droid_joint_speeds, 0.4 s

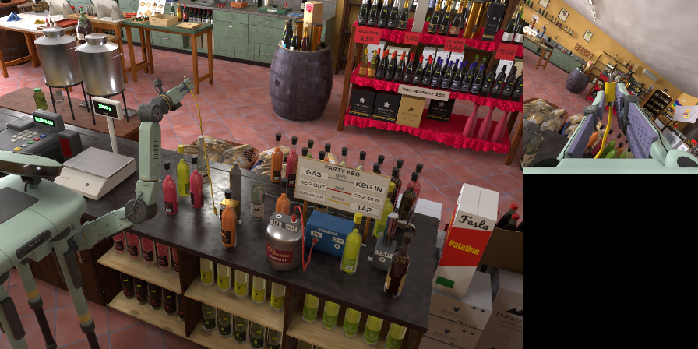R joints 70 114 -26 70 -101 62 -23, 739 -257 703, 99 3 10, -3 -83 55, 16. Torso joints 617. Base. Camera -578 -1212 1306, 77 35 -54, 43 -90 3

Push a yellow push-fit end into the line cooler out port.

[-0.01, 0.00, -0.01, -0.01, 0.00, 0.00, -0.01, 1.00, 0.000, -0.281, 0.055, -0.078]
